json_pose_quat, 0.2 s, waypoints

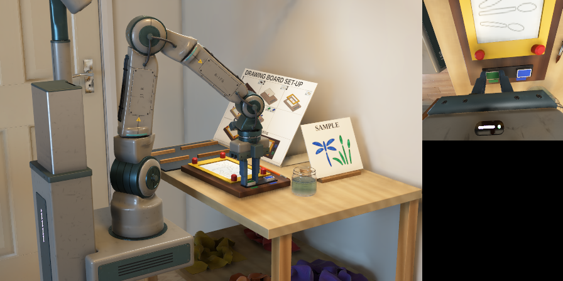R 381 -87 39, 1 0 -100, 100 4 1, 29. Base. Camera -645 -1563 631, 50 83 -25, 85 -52 -1
{"arm": {"position": [0.381, -0.087, 0.039], "rotation": [0.002, 0.692, 0.722, 0.002], "gripper": 0.029}, "base": [0.000, 0.000, 0.000]}

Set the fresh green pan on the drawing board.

{"arm": {"rotation": [0.002, 0.692, 0.722, 0.003], "gripper": 0.000}}
